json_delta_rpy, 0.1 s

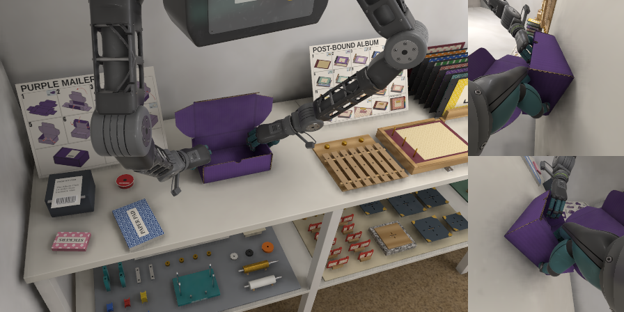R 123 -157 30, 48 6 -88, 21 96 18, 24, tips 15 29 123, 21 67 124, 4 70 125, -12 68 122. L 152 62 24, 65 -22 -73, 9 97 -21, 4, tips 12 -39 121, 21 -56 123, 4 -61 123, -12 -64 121. Base. Camera -752 426 908, 66 -36 -66, -46 -89 3

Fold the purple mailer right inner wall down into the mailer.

{"right": {"position": {"x": 0.0, "y": -1.0, "z": -0.8}, "rotation": {"roll": 0.8, "pitch": -2.0, "yaw": -0.7}, "grip": 0.12, "thumb": {"thumb_x": -0.1, "thumb_y": 1.8, "thumb_z": -0.2}, "index": {"index_x": -0.5, "index_y": -1.4, "index_z": -0.2}, "middle": {"middle_x": 0.0, "middle_y": -1.2, "middle_z": -0.1}, "ring": {"ring_x": 0.0, "ring_y": -1.7, "ring_z": 0.0}}, "left": {"grip": 0.00}}
